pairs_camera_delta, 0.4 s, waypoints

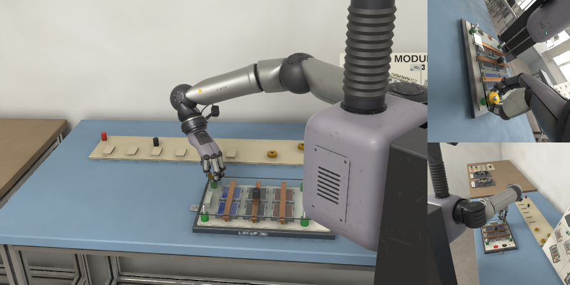R -2 80 1266, 6 91 42, 50 33 -80, 17, tips 9 23 104, 23 52 105, 5 53 105, -8 36 47. Base. Camera 694, -5 -89 -45

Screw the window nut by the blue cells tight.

position x=+1 y=-1 z=+1 rotation rx=+0.4 ry=+6.4 rz=+3.0 grip=-16 thumb thumb_x=+18 thumb_y=+33 thumb_z=-16 index index_x=-6 index_y=-19 index_z=-8 middle middle_x=-1 middle_y=-15 middle_z=-7 ring ring_x=+0 ring_y=+0 ring_z=+0 | base forward=+0 left=+0 turn_left=+0.0
